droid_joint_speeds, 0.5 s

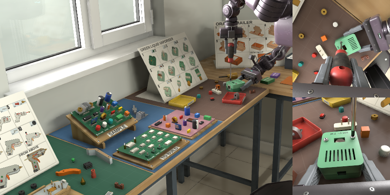R joints 61 46 -120 84 13 26 -125, 455 -69 758, 21 87 -45, 97 -23 -1, 66. L joints 117 -6 -129 83 -51 31 -45, 488 -45 947, -1 1 -100, -72 -70 0, 31. Torso joints 742. Base. Camera -827 1508 1478, 75 -56 -36, -62 -78 -6

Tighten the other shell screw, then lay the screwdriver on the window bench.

[-0.01, -0.01, 0.00, -0.02, 0.01, 0.00, 0.00, 0.49, 0.00, 0.00, 0.00, 0.01, 0.02, 0.00, -2.06, 0.80, 0.004, 0.000, 0.000, 0.000]
